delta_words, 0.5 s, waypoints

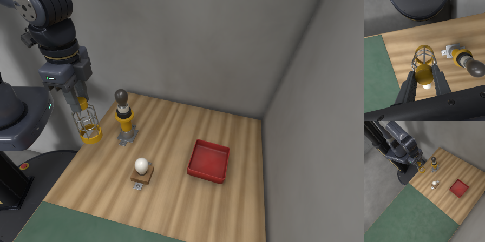R -224 354 392, 0 100 0, 12 0 99, 30. Camera 604, 5 72 70, 100 -7 0

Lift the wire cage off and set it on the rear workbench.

R left 6 down 82 near 9 cw 48 close 29
